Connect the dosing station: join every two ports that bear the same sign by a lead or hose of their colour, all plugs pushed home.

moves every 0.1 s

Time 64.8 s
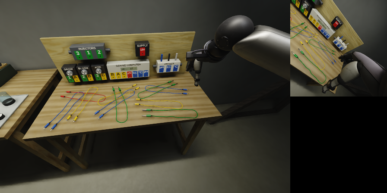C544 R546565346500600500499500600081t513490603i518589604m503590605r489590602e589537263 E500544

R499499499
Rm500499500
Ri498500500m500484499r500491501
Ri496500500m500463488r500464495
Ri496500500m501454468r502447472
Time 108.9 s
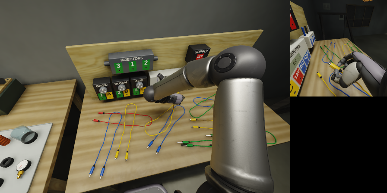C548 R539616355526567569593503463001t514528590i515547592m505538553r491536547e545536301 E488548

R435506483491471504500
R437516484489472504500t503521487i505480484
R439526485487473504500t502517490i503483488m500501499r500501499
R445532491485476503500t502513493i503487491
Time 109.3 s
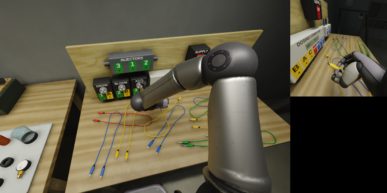C548 R517621349500576565600505495001t514528591i516547592m505538552r491536547e539535300 E488548

R452536501484479501500i503486491
R463534514483485500500t502516491i503484489
R476529525484491499500t502518489i504483487m500499501
R487519526487496499500t503520488i505481485
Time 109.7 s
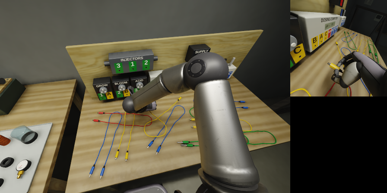C548 R503633352488587548599506514002t514528590i516547592m505538552r491537546e533543305 E488548

R495510517492498500500t504522486i505479483
Rt504523485i506479482
Rt503521486i505480483
Rt502517490i504483487m500501499
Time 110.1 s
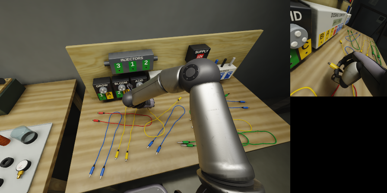C548 R502636356487590541599507515001t514528590i515547592m505538553r491537546e533547307 E488548

Rt502513493i503487491
Rt501511495i502488493
R499499503
R497501513499499499500i502488492
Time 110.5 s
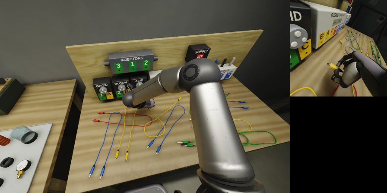C548 R502636356487590542599507515002t513528591i517547592m505539552r491537546e533547307 E488548

R495503523498498499500
R494504529498497499500
R494503530498497500500
R494503527
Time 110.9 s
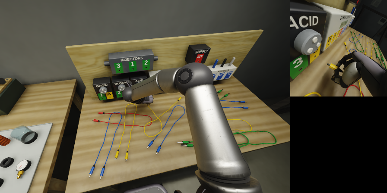C548 R500637365487591539598506517002t513528591i516546592m505539552r491537546e531551309 E488548

R495502522
R496500514
hold
hold
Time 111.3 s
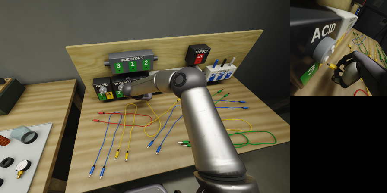C548 R499638371487591538598507518002t513528591i516546592m505539552r491537546e529555310 E488548

R500499499
hold
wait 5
R500499499501504500500
R499499501501508500500
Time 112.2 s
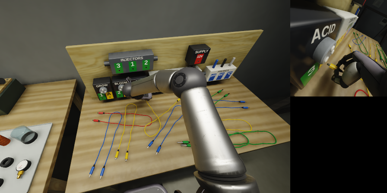C548 R499638371487591539598507517002t513528591i516546592m505539552r491537546e529555310 E488548

R498500503501508500500
R498500506t503512494m500499501r500499501
R498499506
R498499506
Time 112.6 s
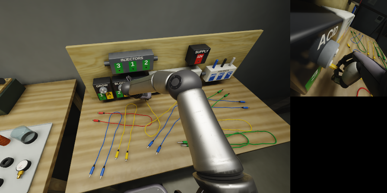C548 R499638373490591540599507511002t514528591i516546592m505538552r491536547e527557310 E488548

R497499505502500500500
R497499505504501500500
R496499506507501500500
R496499506508501501500t503513493
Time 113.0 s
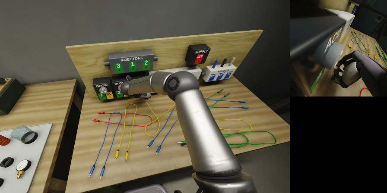C548 R498638375490590543599506510002t513528591i516547592m505538553r491536547e525558310 E488548

R495499507507500501500t503515492i502486490
R494499508505500501500t503517490i503484488
R495498510t504519489i504482486
R496498511502500500500t505521488i504479484
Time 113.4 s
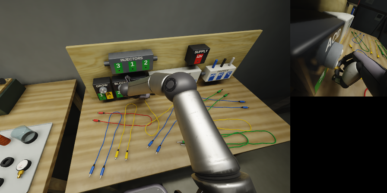C548 R497638377489587549599507510001t512529590i516547592m505538553r491536547e524559311 E488548

R497499509t506522486i506478482
R498500507
R497501506i506478481
R496501506
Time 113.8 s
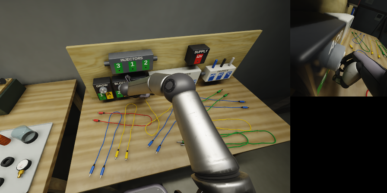C548 R497638378490586550599506510001t511529590i515548593m505538553r491536547e523560311 E488548

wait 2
R497501504
R498500502t506517491i505482487
R499500499t502506497i501493496
R500499498t500499500i500501500
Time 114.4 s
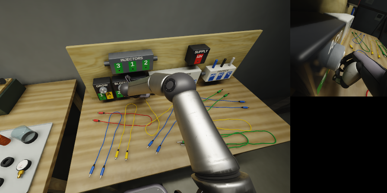C548 R497638377489586550599506510001t511529590i515548593m505538553r491536547e524559311 E488548

R500499497t500498500i500502500
R500498497t500496500i500503500
R501490493t500495500i500503500
R502482486t501496500i499505499m500499503r500499502
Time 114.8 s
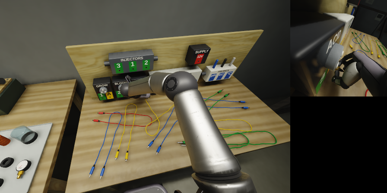C548 R498637376489586550599506510006t511525590i515551593m505538553r491536547e525558310 E488548

R505477473502500500500t502495500i499507499m500500505r500498505
R508477459505500500500t502498500i499505499m500500505r500498505
R511479445507500501500t502499501m500500505r500499505
R513480437508501501500m500500504r500500504
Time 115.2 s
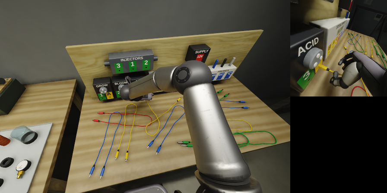C548 R500630365489584554599506511013t513522590i514558592m505537559r491534553e530546307 E488548

R512482439508501501500m500500504
R510485447507501500500
R507490466
R503495483
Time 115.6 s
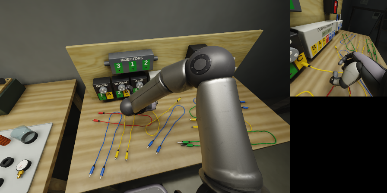C548 R504624347488579561599506511013t514522591i514558592m505537562r491534555e533536302 E488548

R501498495i500499500
R500500499500500500500
hold
hold
R499499499
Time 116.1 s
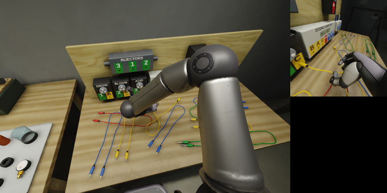C548 R504624346489579561599506510013t514522591i514557592m505537562r491534555e533536301 E488548

hold
hold
R498499499
hold
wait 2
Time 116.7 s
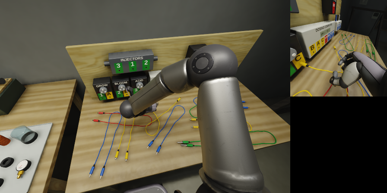C548 R504624346489579561599506510013t514522591i514557592m505537562r491534555e533536301 E488548

R511496504504504500500
R524492508507508499500
R542490514510514499500
R553492519510517498500
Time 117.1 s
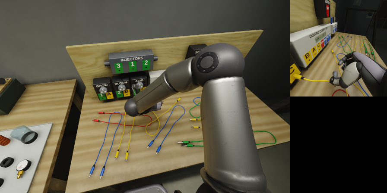C548 R513622349496574568600505501013t514522591i514557592m505537562r491534555e535535301 E488548

R561498522508520497500
R564505524504520497500
R564513524499520497500
R562520524494519498500
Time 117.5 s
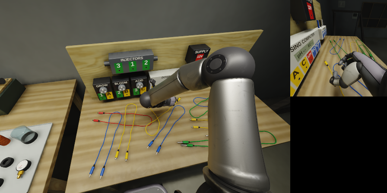C548 R535624358514571569598502478013t514522591i514557592m505537562r491534555e542538302 E488548

R555528523491517500500
R546533521491514501500
R532534518493509501500
R518531515
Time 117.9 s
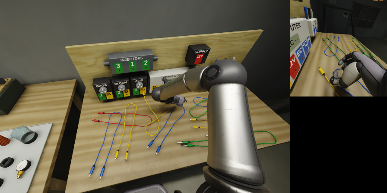C548 R550635365523578559593500463013t514522591i514557592m505537562r491534555e548547307 E488548

R507521509
hold
hold
hold
hold
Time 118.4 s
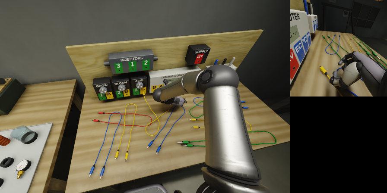C548 R551639367523578558593500463013t514522591i514557592m505537562r491534555e547552309 E488548

R504505510t500498500i500502500
R508512520500499500500
R511517525i500501500
R510518524501498500500
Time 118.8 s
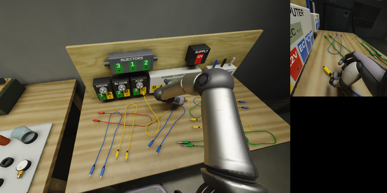C548 R553643372523578558593500463015t514520591i514559592m505537562r491534555e547556310 E488548

R507518517
R504518511
R502516505
R500514502500500500500
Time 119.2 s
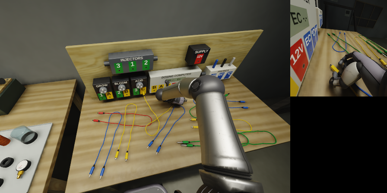C548 R555649377522577559593500464015t514520591i514559592m505537562r491534555e545563312 E488548

R499509500
R499504499
hold
Rt500504500i500496500
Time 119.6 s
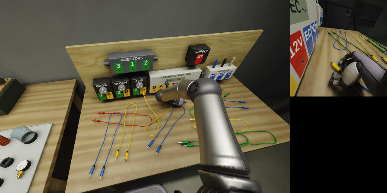C548 R555651377522578559593500464015t514520591i514559592m505537562r491534555e545565312 E488548

Rt501505500i501495500
Ri501495500
Ri500495500
Rt500502500i500495500
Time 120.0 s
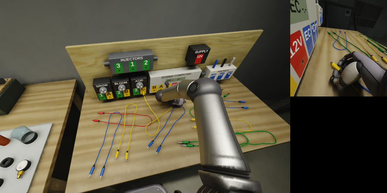C548 R555651377522578559593500464007t515525591i515553592m505537562r491534555e545565312 E488548

Ri501495500
Rt500502500i501495500
Rt500499499i500499499
Rt500503498i500496498m500500499r500500499
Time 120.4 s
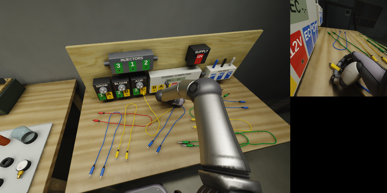C548 R555651377522578559593500464005t515526591i516549592m505537562r491534555e545565312 E488548

Rt500507497i501493496m500500497r500500497
Rt501509497i502492496
Rt501508497i502492496m500500497
Rt501507497i501494497m500500497r500500498
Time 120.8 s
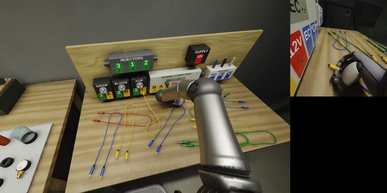C548 R555651377522578559593500464002t515527590i517547591m505537559r491534552e545565312 E488548

R500497499i500493496r500500498
R500495499t500504499i499495498m500500497r500500498
R499493499r500500498
R499492500m500500498r500501498
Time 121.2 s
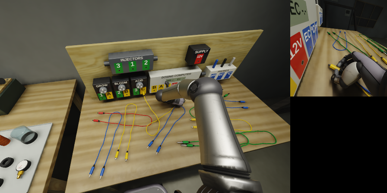C548 R555651377522578559593500464002t514527591i515547592m505537556r491534550e545565312 E488548

Rm500500498
hold
R499498499t501505498r500501499
hold
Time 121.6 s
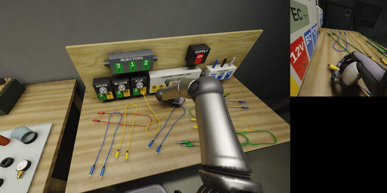C548 R555649377522578559593500464002t514527591i515547592m505537554r491535548e545564312 E488548

hold
hold
hold
R500488498t500506497i501494496
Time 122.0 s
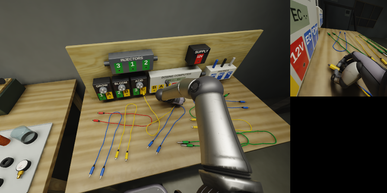C548 R555649377522578559593500464002t515527591i515547592m505537554r491536548e545564312 E488548

R500479495501500499500t501509495i502491494
R502472484504500498500t501511494i502489493
R504473471508499497500t501512494m500501499r500500499
R504475459510496497500
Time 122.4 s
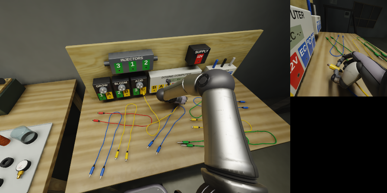C548 R556641371524574563594500465002t514527590i518547592m505538553r491536547e548556310 E488548

R500476454510490498500t501513494i500488492
R492479462506482500500t502515492i500486490
R483482473501474502500t503517490i501484488
R477485483497469503500t504520488i503482486
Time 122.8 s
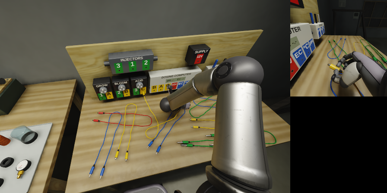C548 R553634360508569572599502486003t514527591i516547592m505538553r491536547e552544304 E488548

R475487488494467504500t504522487i504480485
R475491495492469503500t504524485i505479483
R477496505489473502500t503520487i504482486m500500499r500501499
R481505518487482500500t503516491i503485490
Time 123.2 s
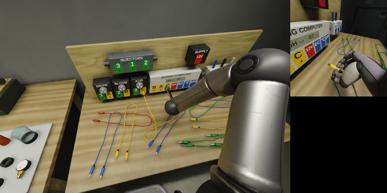C548 R544632359482576562598506520002t514528591i516547592m505538552r491536546e557536298 E488548

R486511527487490498500t502512494i502489493
R491511523490496498500
hold
hold
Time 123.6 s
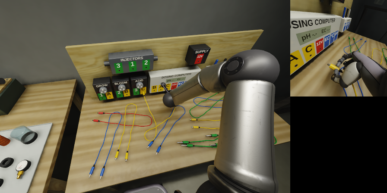C548 R542635365480583553596507525002t514528591i517547593m505538552r491537546e553538300 E488548

hold
hold
hold
R497500511497503499500
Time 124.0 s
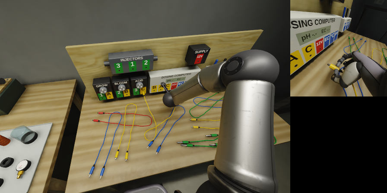C548 R542635366480583553596507525002t514528591i517547593m505538552r491537546e553538301 E488548

R494502523494507498500
R491502531492508498500
R491503531492507498500
R492502528494505499500t503514492i501486490m500500501r500500501
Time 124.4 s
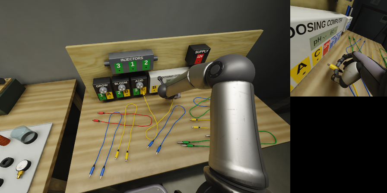C548 R540637375486587547598507516002t514528591i517547593m505538552r491537546e548543304 E488548

R494502523t503516490i501484488
R496500515t504518489i503482487
Ri503483488
Rt503513492i503487491m500500499r500500499
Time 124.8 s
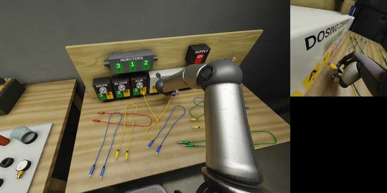C548 R539637380487588545599507514002t515528591i515547593m505538553r491537547e545547307 E488548

Rt502512494i502489493
hold
hold
hold
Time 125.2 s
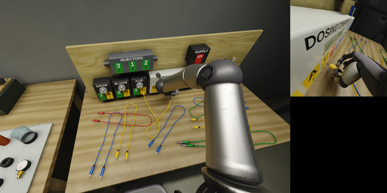C548 R539637380487588545599507515002t515528591i518547593m505538552r491537546e545547307 E488548

Ri501488492m500500501r500500501
R500499499
hold
hold
hold
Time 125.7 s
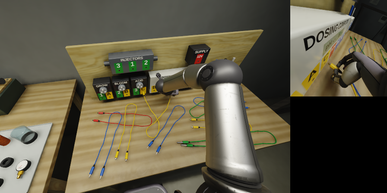C548 R539637380487588545599507514002t515528591i515547592m505538553r491537547e545547307 E488548

hold
R499499500499496500500
R499499500499492500500
R500498500498489500500
R500498499498490499500
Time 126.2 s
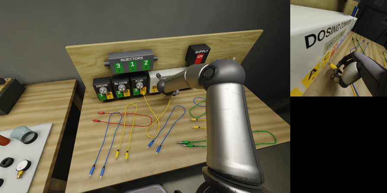C548 R539637381484589543597507521002t515528591i515547592m505538553r491537547e547547307 E488548

R500498499499493499500
hold
hold
R499499499
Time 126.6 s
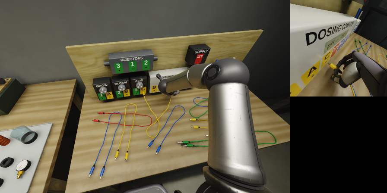C548 R539637381482589541596507527002t515528591i515547592m505538553r491537547e548546306 E488548

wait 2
R498499501500499500500
R498499502499498501500
R498499504
R498499505
